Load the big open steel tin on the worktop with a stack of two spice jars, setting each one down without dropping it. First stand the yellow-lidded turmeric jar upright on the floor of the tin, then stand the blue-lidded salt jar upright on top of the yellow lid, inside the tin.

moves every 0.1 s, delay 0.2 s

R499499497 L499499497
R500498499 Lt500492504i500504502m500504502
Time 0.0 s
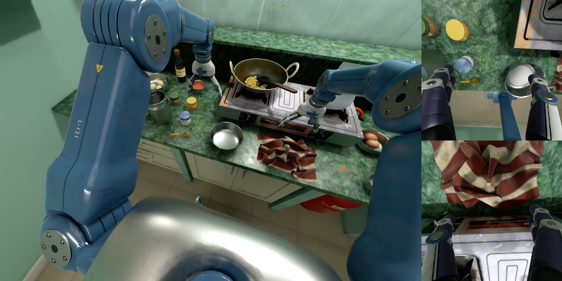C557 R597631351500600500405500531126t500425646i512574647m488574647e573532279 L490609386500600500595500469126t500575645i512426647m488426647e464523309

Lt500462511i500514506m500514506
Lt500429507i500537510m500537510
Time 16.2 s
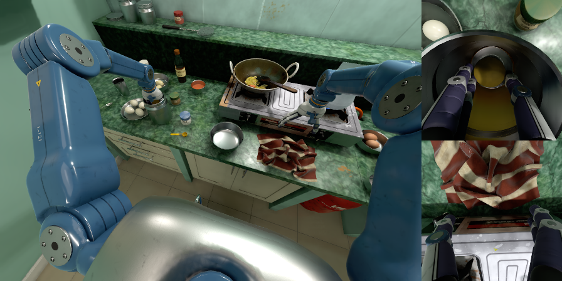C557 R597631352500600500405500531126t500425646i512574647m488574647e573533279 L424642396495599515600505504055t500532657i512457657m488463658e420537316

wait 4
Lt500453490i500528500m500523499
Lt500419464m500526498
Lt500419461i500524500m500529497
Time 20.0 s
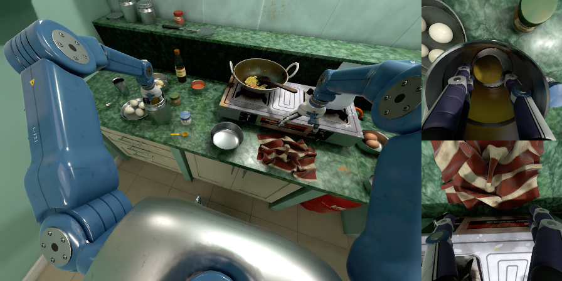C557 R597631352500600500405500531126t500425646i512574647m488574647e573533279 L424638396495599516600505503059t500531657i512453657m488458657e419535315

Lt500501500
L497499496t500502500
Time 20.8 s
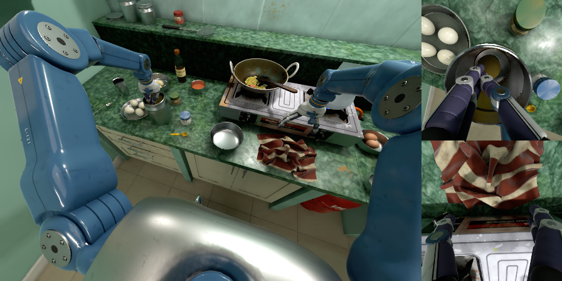C557 R597631351500600500405500531126t500425646i512574647m488574647e573533279 L424631396495599516600505504000t500480644i512477657m488478658e419532313

L506462493499498500500t500484487i500512499m500509499
L521476488497494500500t500485488i500511499m500510499
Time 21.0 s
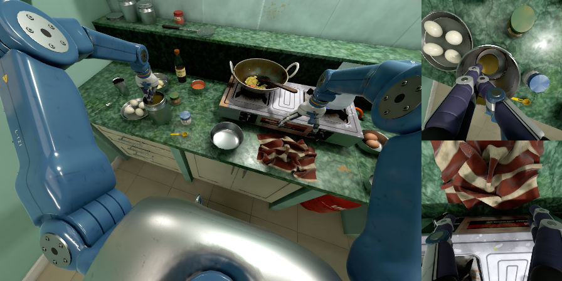C557 R597631352500600500405500531126t500425646i512574647m488574647e573533279 L425622395495599516600505504000t500478643i512475658m488476658e418528310

L537491483495489500500t500483486i500510499m500510499
L545500480494487499500t500482485i500509499m500509499
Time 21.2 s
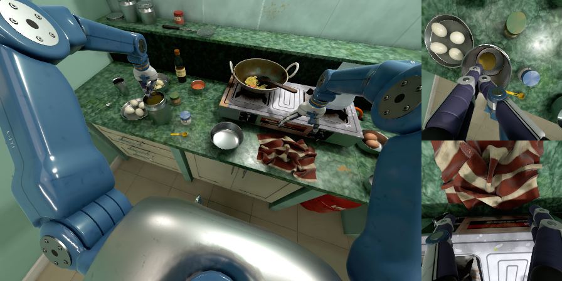C557 R597631352500600500405500531126t500425646i512574647m488574647e573533279 L428614394495599515600504506000t500478643i512475658m488476658e419524307

L545506480494486499500t500482484i500510499m500507499
L538518483494486499500
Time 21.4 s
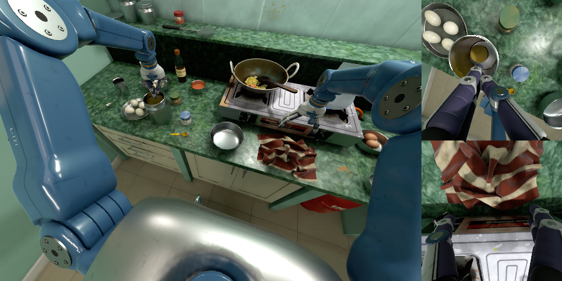C557 R597631352500600500405500531126t500425646i512574647m488574647e573533279 L438613391494599510599505514000t500479644i512476658m488477658e425521307

L530530485494487498500m500506499
L518535490496490498500t500481483m500509499
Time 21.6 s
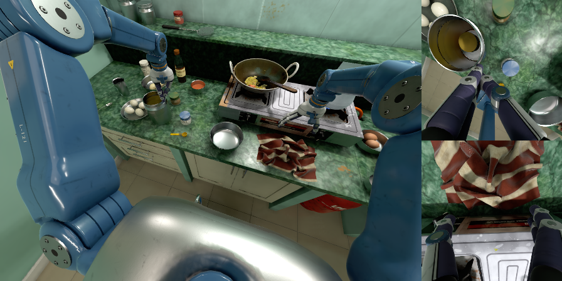C557 R597631352500600500405500531126t500425646i512574647m488574647e573533279 L447616387493600505597506524000t500480643i512476658m488477658e432519308

L508534494497493499500t500483484i500509499
L502527497499496499500t500481482i500508499m500510499
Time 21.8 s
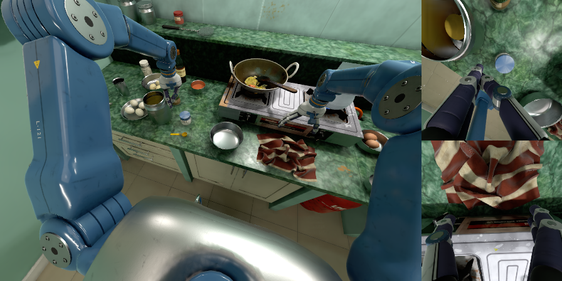C557 R597631352500600500405500531126t500425646i512574647m488574647e573533279 L454623384494600500594506533000t500479643i512476658m488477658e439521310

L499518497t500482483
L498508497t500483484i500508499m500510499
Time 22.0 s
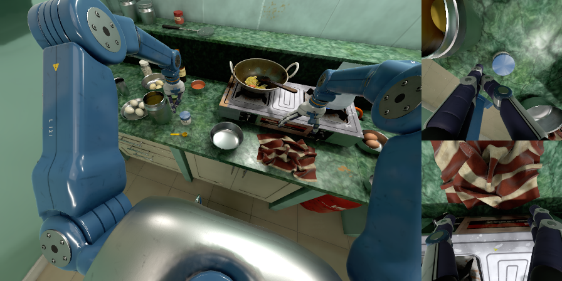C557 R597631351500600500405500531126t500425646i512574647m488574647e573533279 L455630383494600498593506537000t500480643i512476658m488477658e442525313

L498501497500500500500t500481482m500507499
L498499498t500481482m500508499
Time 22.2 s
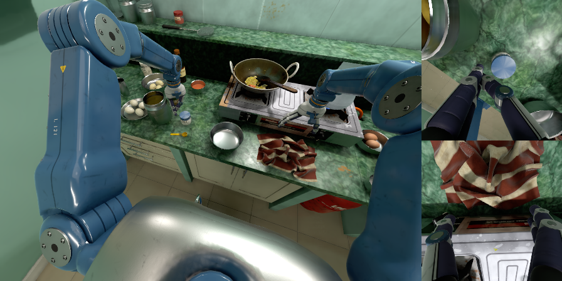C557 R597631351500600500405500531126t500425646i512574647m488574647e573533279 L455634383495600498593505537000t500480643i512477658m488478658e442527315

Lt500484484m500509499
Lt500495494i500510499m500506499
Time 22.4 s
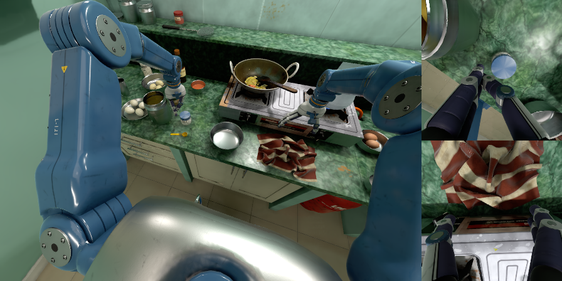C557 R597631352500600500405500531126t500425646i512574647m488574647e573533279 L456634384495600498593505537000t500481643i512477658m488478658e442528315

Lt500523507i500511499m500506499
Lt500524507
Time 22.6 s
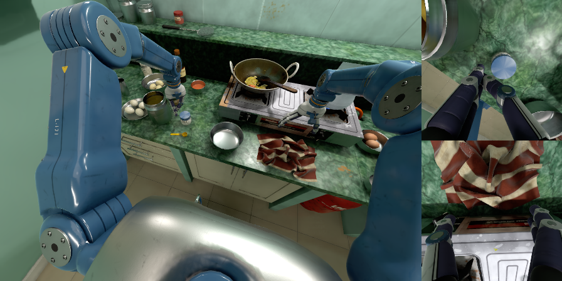C557 R597631352500600500405500531126t500425646i512574647m488574647e573533279 L455634384495600498593505537000t500482643i512478658m488479658e442528315

Lt500524507i500507499m500503500
Lt500526506m500499500
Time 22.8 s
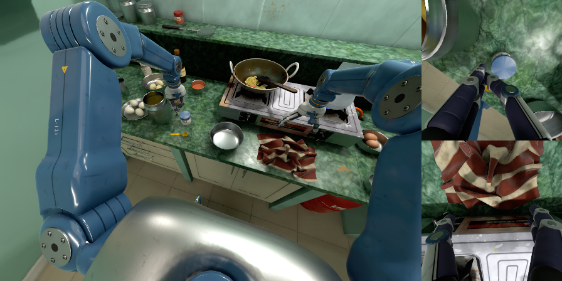C557 R597631352500600500405500531126t500425646i512574647m488574647e573533279 L455634384495600498593505537000t500491645i512484657m488485657e442528315

Lt500526504i500502500
Lt500526503
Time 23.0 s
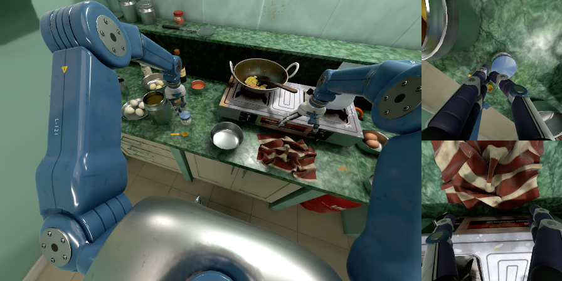C557 R597631352500600500405500531126t500425646i512574647m488574647e573533279 L455634384495600498593505537001t500506650i512488656m488489656e442528315

Lt500525501
Lt500523499i500501500
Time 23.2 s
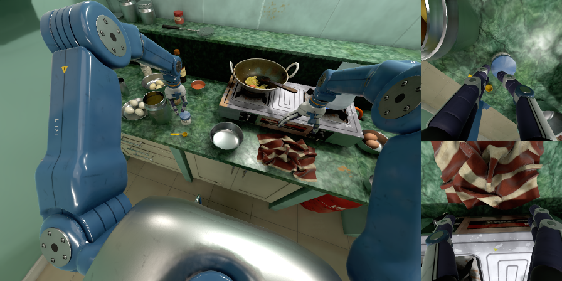C557 R597631352500600500405500531126t500425646i512574647m488574647e573533279 L455634384495600498593505537017t500522653i512489656m488487656e442528315

Lt500523498m500501500
Lt500523496i500501499
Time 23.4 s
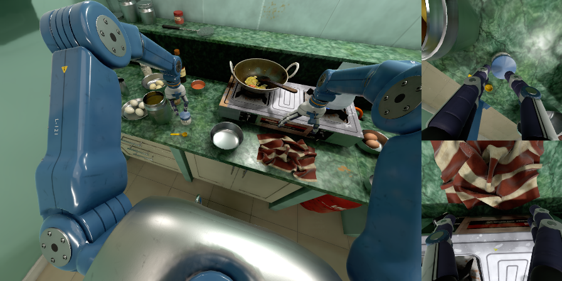C557 R597631352500600500405500531126t500425646i512574647m488574647e573533279 L455634384495600498593505537031t500537654i512490656m488487656e442528315

Lt500525494m500501500
Lt500524492
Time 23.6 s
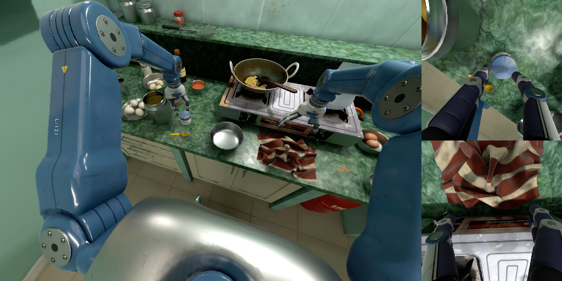C557 R597631352500600500405500531126t500425646i512574647m488574647e573533279 L455634384495600498593505537045t500550653i512490656m488487657e442528315

Lt500509497
L498501497t500509496
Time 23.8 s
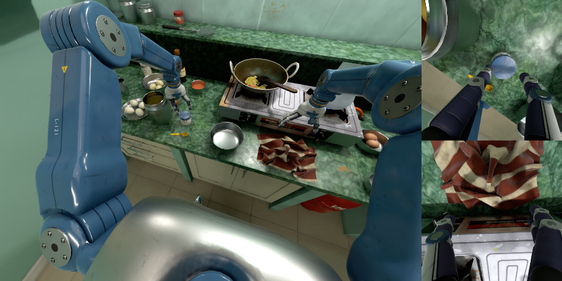C557 R597631352500600500405500531126t500425646i512574647m488574647e573533279 L455634384495600498593505537057t500565649i512495655m488487656e442528315

L498503497t500506498
L497505498t500506498
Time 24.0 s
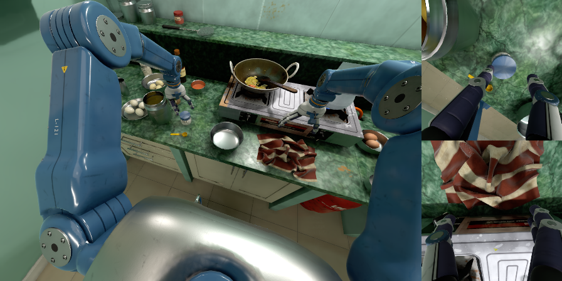C557 R597631352500600500405500531126t500425646i512574647m488574647e573533279 L455634384495600498593505537064t500573646i512497654m488487656e442528315

L497508498t500505498
L497511498t500506497
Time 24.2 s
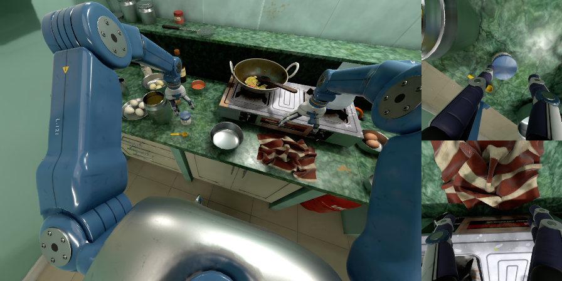C557 R597631352500600500405500531126t500425646i512574647m488574647e573533279 L455635383495600498593505537068t500577645i512497654m488487656e442528315

L497513497t500506497
L497512497
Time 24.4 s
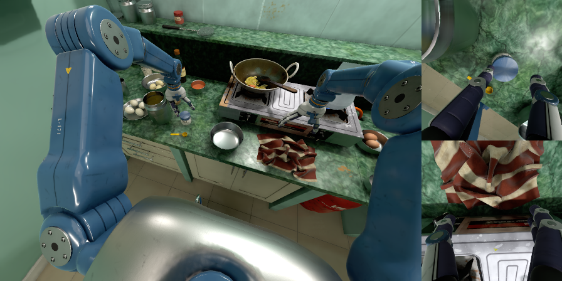C557 R597631352500600500405500531126t500425646i512574647m488574647e573533279 L455638384495600498593505537070t500579644i512497654m488487656e442529316

L498509498t500504498
L498507498t500504497
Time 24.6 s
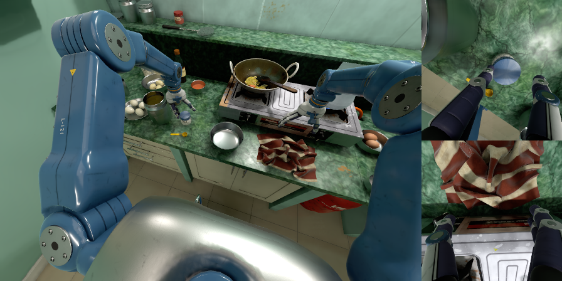C557 R597631352500600500405500531126t500425646i512574647m488574647e573533279 L455641383495600498593505537074t500584642i512497654m488487656e442531317

L499507497t500504498i500496501
Lt500502499
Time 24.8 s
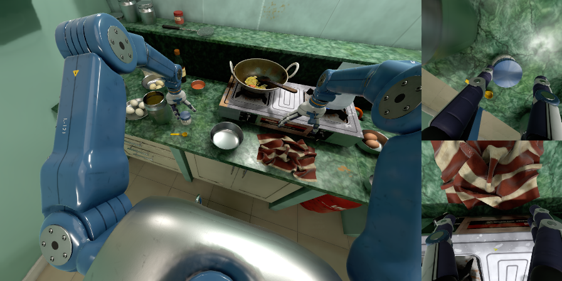C557 R597631352500600500405500531126t500425646i512574647m488574647e573533279 L455643384495600498593505537077t500586641i512496655m488487656e443532318

hold
hold
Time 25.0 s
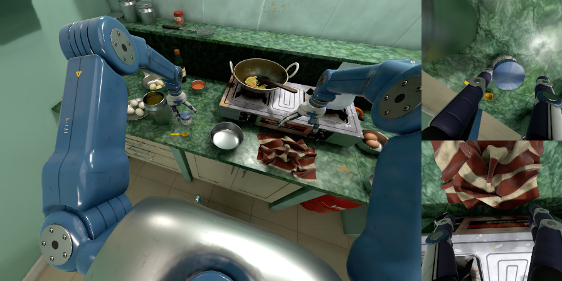C557 R597631351500600500405500531126t500425646i512574647m488574647e573533279 L455644383495600498593505537080t500588639i512496655m488487656e443533318

Lt500499501
hold
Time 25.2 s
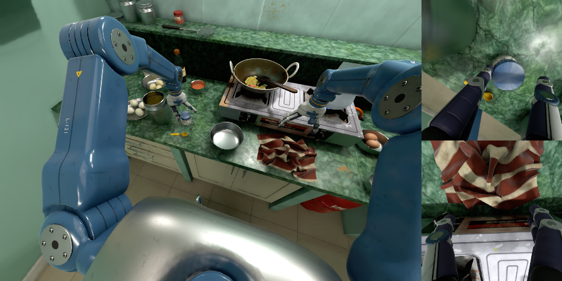C557 R597631351500600500405500531126t500425646i512574647m488574647e573533279 L455644383495600498593505537080t500588639i512494655m488487656e443533318

Lt500494504
Lt500502498
Lt500494504
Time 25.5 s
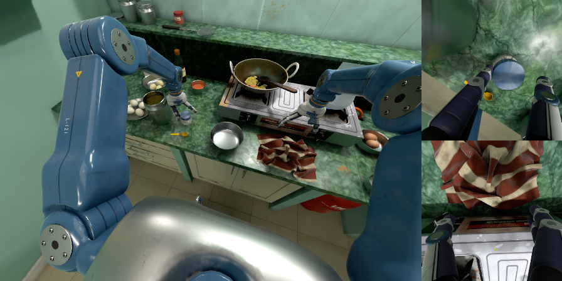C557 R597631352500600500405500531126t500425646i512574647m488574647e573533279 L455644383495600498593505537080t500588640i512494655m488487656e443533318

Lt500492504
Lt500489506
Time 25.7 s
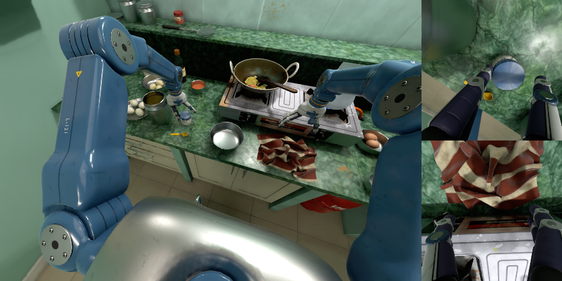C557 R597631351500600500405500531126t500425646i512574647m488574647e573533279 L455644383495600498593505537077t500585641i512494655m488487656e443533318

Lt500489505
Lt500489505
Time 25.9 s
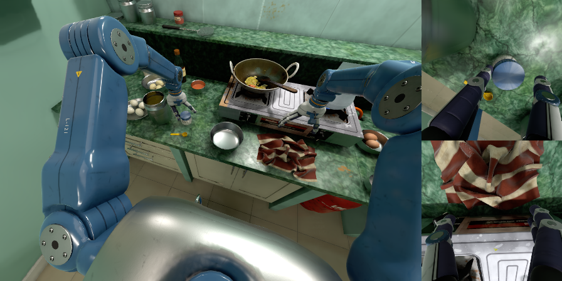C557 R597631352500600500405500531126t500425646i512574647m488574647e573533279 L455644383495600498593505537075t500583642i512494655m488487656e443533318

Lt500489504
Lt500488504
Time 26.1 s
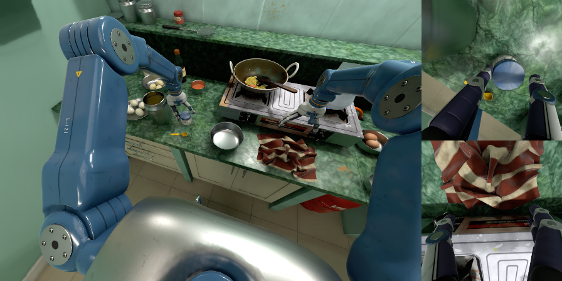C557 R597631352500600500405500531126t500425646i512574647m488574647e573533279 L455644383495600498593505537068t500576646i512494655m488487656e443533318

Lt500488504
Lt500488503
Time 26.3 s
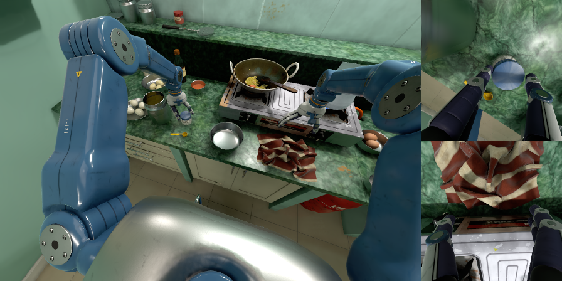C557 R597631352500600500405500531126t500425646i512574647m488574647e573533279 L455644383495600498593505537062t500570649i512494655m488487656e443533318

Lt500488503
Lt500488503
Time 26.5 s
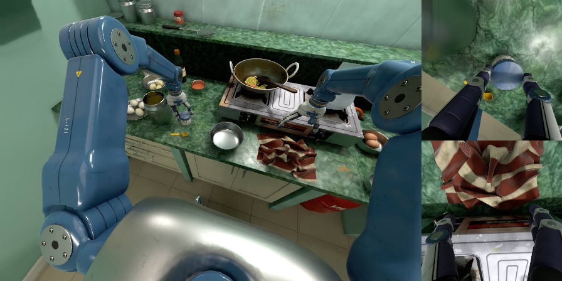C557 R597631352500600500405500531126t500425646i512574647m488574647e573533279 L455644383495600498593505537057t500565650i512493655m488487656e443533318

Lt500488502
Lt500488502
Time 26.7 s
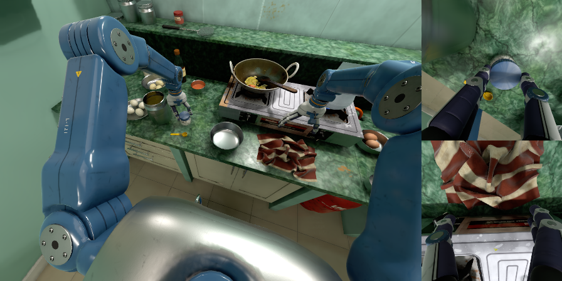C557 R597631352500600500405500531126t500425646i512574647m488574647e573533279 L455644383495600498593505537055t500561651i512490656m488487656e443533318

Li500504499
Lt500491502i500506499m500502500
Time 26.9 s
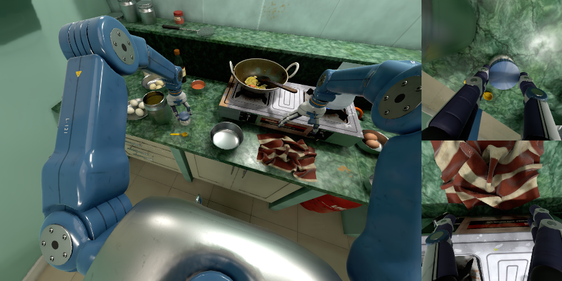C557 R597631352500600500405500531126t500425646i512574647m488574647e573533279 L455644383495600498593505537054t500559652i512489656m488487657e443533318

Lt500465504i500508498m500505499
L497499498t500425492i500504499m500506498
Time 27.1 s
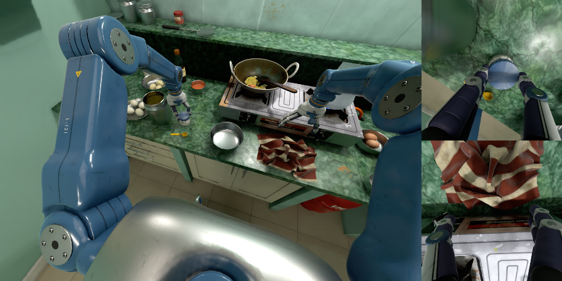C557 R597631352500600500405500531126t500425646i512574647m488574647e573533279 L455644383495600498593505537053t500557652i512487657m488486657e443533318

L497498498t500401474i500507498m500508498
L497496498t500400463i500512497m500512497
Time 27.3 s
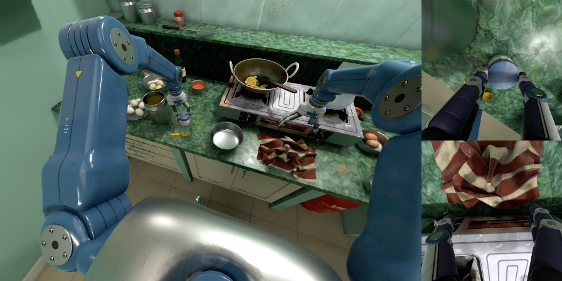C557 R597631352500600500405500531126t500425646i512574647m488574647e573533279 L455644383495600498593505537052t500555653i512487657m488486657e443533318

L497491498t500412463i500516497m500521497
L498482498t500419463i500533495m500532496
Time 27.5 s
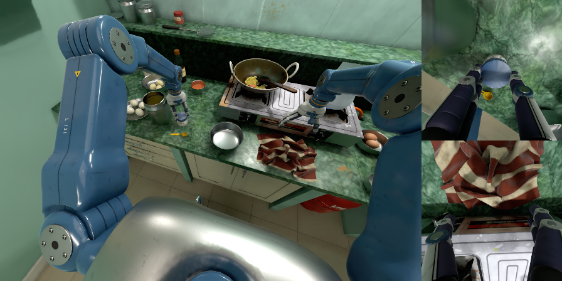C557 R597631352500600500405500531126t500425646i512574647m488574647e573533279 L455643384496600498593505537050t500538656i512471658m488471658e443533318

L498473497t500423462i500540495m500540495
L498462497t500424461i500545495m500546494
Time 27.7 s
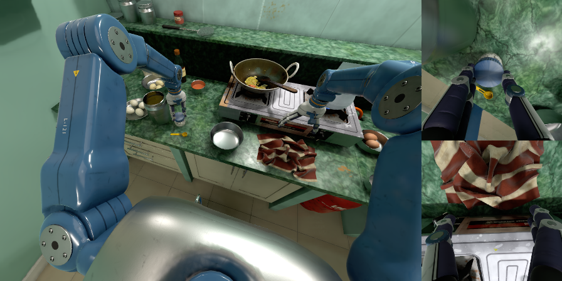C557 R597631351500600500405500531126t500425646i512574647m488574647e573533279 L455642383496600498593505537050t500526657i512459657m488459657e443532317

L498455497t500425462i500548494m500550492
L498452497t500425459i500552493m500555490
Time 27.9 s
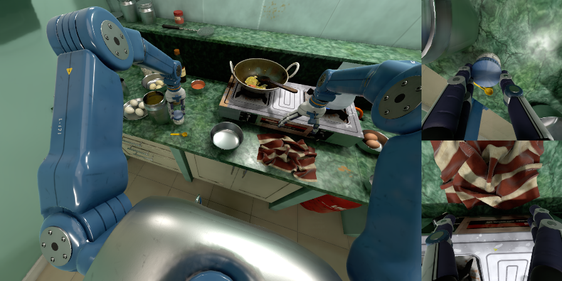C557 R597631351500600500405500531126t500425646i512574647m488574647e573533279 L455637383495600498593505537050t500523656i512457657m488456657e442529315

L498452498i500560490m500560489
L494452500t500425458i500563487m500560489
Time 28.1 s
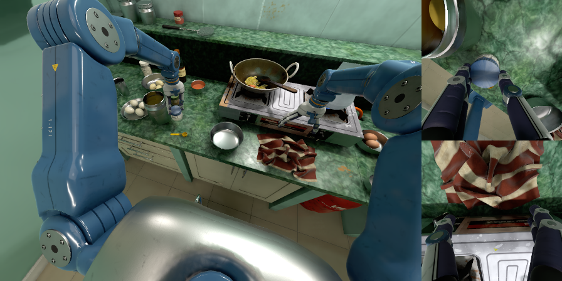C557 R597631352500600500405500531126t500425646i512574647m488574647e573533279 L455627383495600499593505537049t500520656i512454657m488454657e441524313

L488455502i500566486m500565486
L475466506t500424456i500566486m500566485
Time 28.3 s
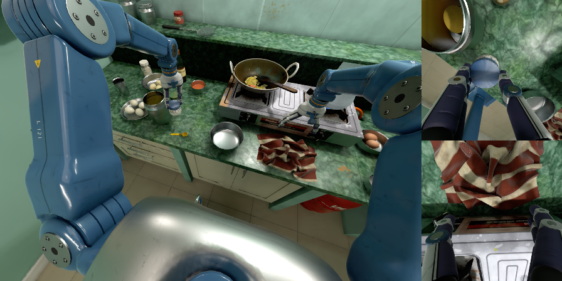C557 R597631352500600500405500531126t500425646i512574647m488574647e573533279 L455617383495600499593505537049t500521656i512455657m488455657e440520309

L464478511t500424458i500572481m500570482
L457490514t500422455i500573479m500571482
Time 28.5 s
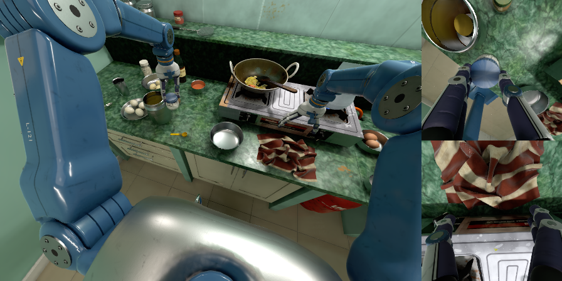C557 R597631352500600500405500531126t500425646i512574647m488574647e573533279 L453607384495600499593505537049t500521656i512455657m488455657e438517307

L457497515t500421456i500571481m500573478
L462499512t500418454i500571477m500570479
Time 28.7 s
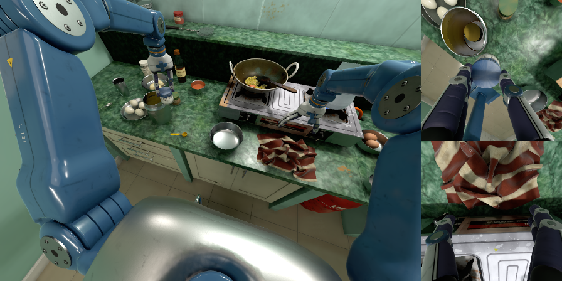C557 R597631352500600500405500531126t500425646i512574647m488574647e573533279 L445602387496600498593505537049t500524656i512458657m488458657e433518307

L469499508500499501500i500569477m500569478
L477499504t500414456m500565479
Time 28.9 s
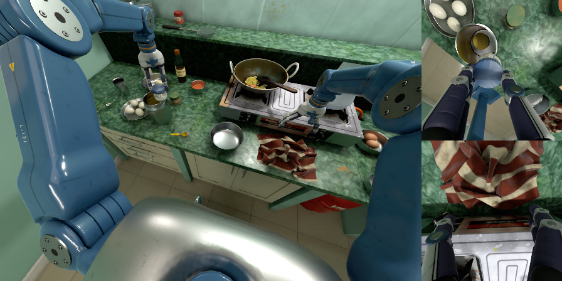C557 R597631351500600500405500531126t500425646i512574647m488574647e573533279 L436601391496600498593505537049t500528657i512463658m488462658e429522309

L484499500t500413455m500566477
L490499498t500412454
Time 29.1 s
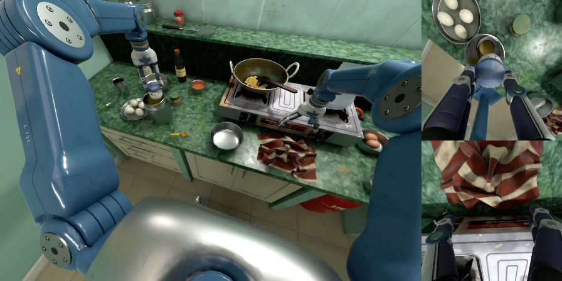C557 R597631351500600500405500531126t500425646i512574647m488574647e573533279 L429602394496600498593505537049t500532657i512466658m488466658e427525311

Lt500409450
Lt500409451
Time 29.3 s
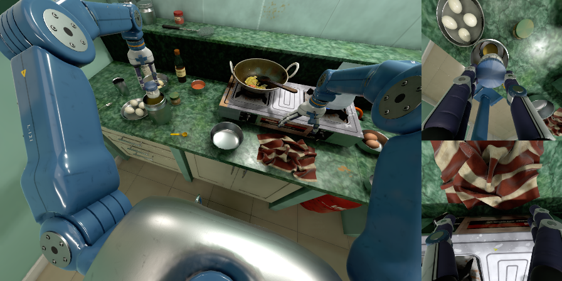C557 R597631351500600500405500531126t500425646i512574647m488574647e573533279 L426602395496600498593505537049t500533657i512467658m488467658e426527312

L499498495t500408449
hold
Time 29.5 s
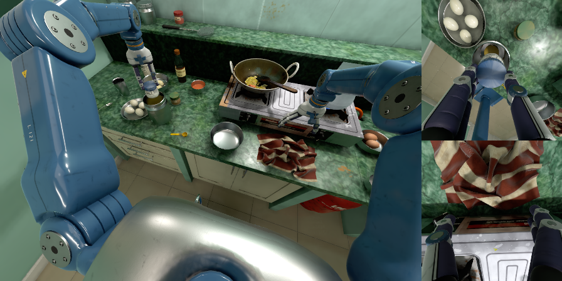C557 R597631351500600500405500531126t500425646i512574647m488574647e573533279 L425602396495600498593505537049t500533657i512467658m488467658e426527312

Lt500409451
hold
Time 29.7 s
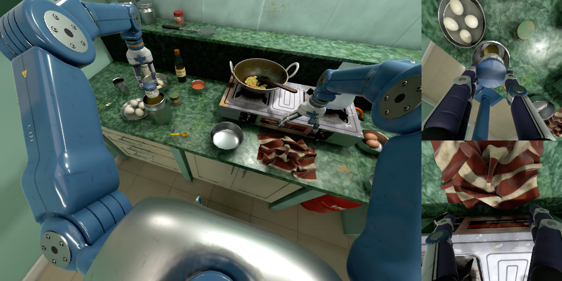C557 R597631352500600500405500531126t500425646i512574647m488574647e573533279 L425602396495600498593505537049t500534657i512468658m488467658e426527312

L496501494t500407447
L494505493t500406446
L493512492
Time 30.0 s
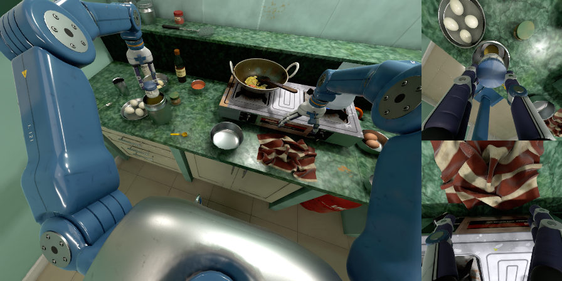C557 R597631351500600500405500531126t500425646i512574647m488574647e573533279 L425602396495600498593505537049t500534657i512468658m488467658e426527312

L493519492t500407448
L494524494
